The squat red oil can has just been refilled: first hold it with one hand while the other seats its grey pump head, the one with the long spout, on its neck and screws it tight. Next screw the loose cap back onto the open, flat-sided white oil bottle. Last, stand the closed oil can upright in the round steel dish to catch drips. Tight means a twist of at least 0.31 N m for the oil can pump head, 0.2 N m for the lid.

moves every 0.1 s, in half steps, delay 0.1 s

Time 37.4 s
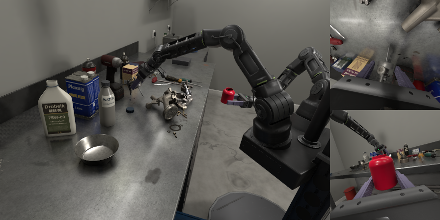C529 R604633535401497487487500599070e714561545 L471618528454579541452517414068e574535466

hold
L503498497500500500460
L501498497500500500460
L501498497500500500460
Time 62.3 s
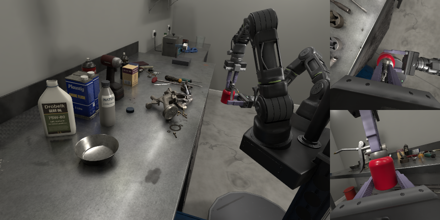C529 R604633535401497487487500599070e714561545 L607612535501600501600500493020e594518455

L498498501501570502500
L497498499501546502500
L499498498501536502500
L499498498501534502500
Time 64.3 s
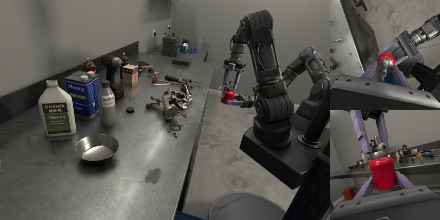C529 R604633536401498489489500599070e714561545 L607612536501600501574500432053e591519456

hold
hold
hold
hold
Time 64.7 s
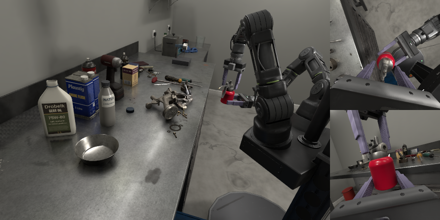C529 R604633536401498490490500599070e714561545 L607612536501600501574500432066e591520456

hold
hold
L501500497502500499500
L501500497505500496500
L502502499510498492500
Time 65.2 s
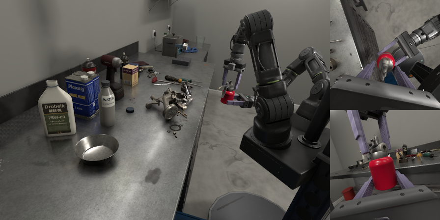C529 R604633536401498490490500599070e714561545 L607612536501600501574500432066e590519456

L504504500516498485500
L504506500524498478500
L507506502530496473500
L509506501533496470500
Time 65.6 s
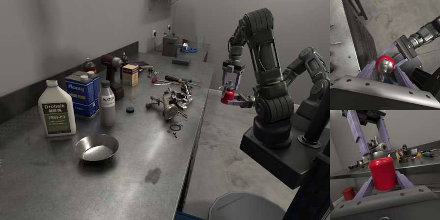C529 R604633536401498489489500599070e714561545 L608614537512598513574500433066e587518449

L507504502533496470500
R501498497 L505504502530496473500
L505502502526498479500
L503500501518498485500
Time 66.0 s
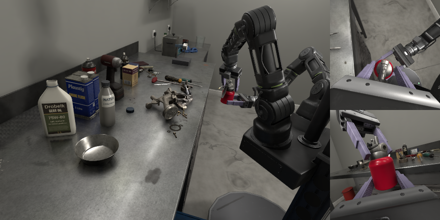C529 R604633536401498489489500599070e714561545 L609615537531588537576500436066e583516437

L502500499510498492460
L501500497505500496460
L501498497502500499460
L501498497500500500500
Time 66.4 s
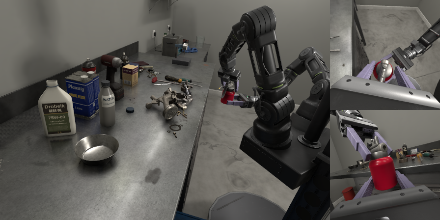C529 R604633536401498490490500599070e714561545 L610615538537581545577500436066e581517434

hold
L499500498500500500460
L501500497500500500460
L501498497500500500490
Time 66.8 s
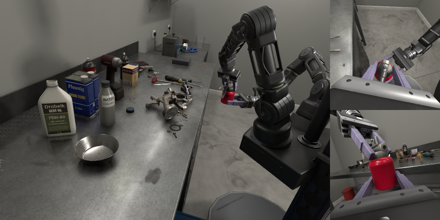C529 R604633536401498490490500599070e714561545 L609615538537581545577500436050e581517434

L501498497500500500490
L501498497500500500490
hold
hold
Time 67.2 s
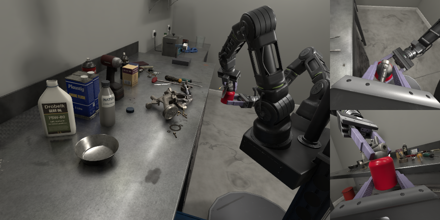C529 R604633536401497489489500599070e714561545 L609615538537581545577500437049e581517434

hold
hold
R499498498500500500538
hold
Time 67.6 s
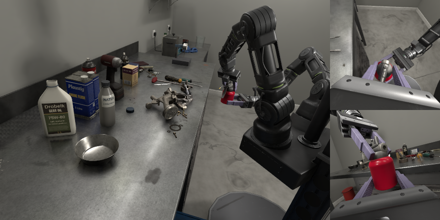C529 R604633536401497489489500599070e714561545 L609615538537581545577500437049e581517434

hold
hold
hold
hold
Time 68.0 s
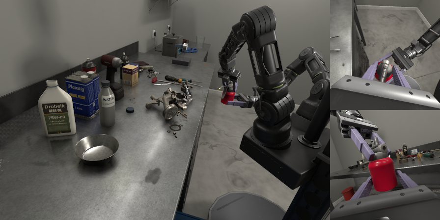C529 R604633536401497489489500599085e714561545 L610616538537581545577500436049e581517434

hold
hold
hold
hold
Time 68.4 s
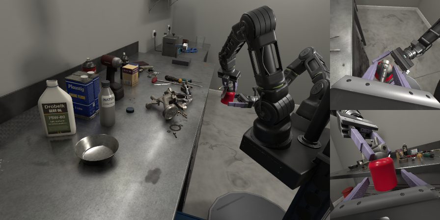C529 R604633536401497489489500599108e714561545 L610616538537581545577500437049e581517434

L501494497
L501488497
L499474498
L497454499
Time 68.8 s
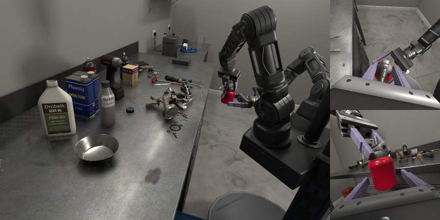C529 R604633536401497489489500599108e714561545 L610615538537581545577500437049e582516434

L490436497500494500500
L474426495500486500500
L452426493500478500500
L428436491500468500500
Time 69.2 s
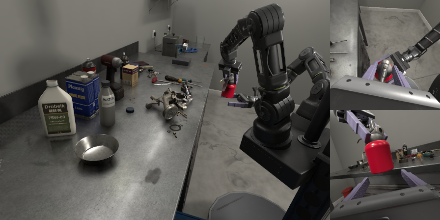C529 R604633536401497489489500599108e714561545 L607602538534582547581500441049e585514427

L409444486500460500500
L395450478500456500500
L388454470500454500500
L388460464500458500500
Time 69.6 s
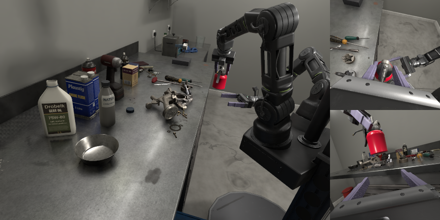C529 R604633536401497489489500599108e714561545 L587590535520582554594500466049e590513417

L387468456500460500500
L386474449501462502500
L390480442501464502500
R501498497500496500500 L393488432500466500500
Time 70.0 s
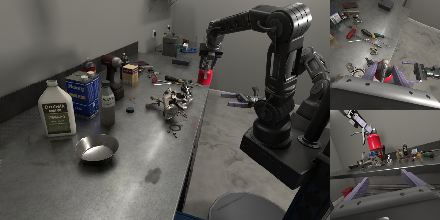C529 R604633536401497489489500599108e714561545 L562583526502582558600500497049e594513410

R501498497500492500500 L397492426500466500500
R501498497501488502500 L403494421500468500500
R501498497501486502500 L409494415498468501500
R501500497500486500500 L414496409498470501500
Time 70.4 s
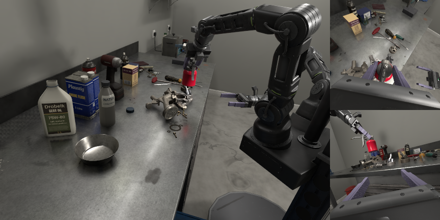C529 R604633535401497484484500599108e713561545 L539581510488582557597499522049e598513404

R502500495500486500500 L418494403500470500500
R502498495502486499500 L425494398500470500500
R501498497502488499500 L431494394499470503500
R502498499500492500500 L439494391499470503500
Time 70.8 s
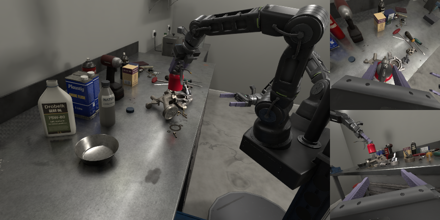C529 R604633535404497473473499596108e711561546 L520581489475582552590499544049e602513401

L446496386500470500500
R502498499500498500500 L451496384500468500500
L459498381500466500500
L467504380498466501500
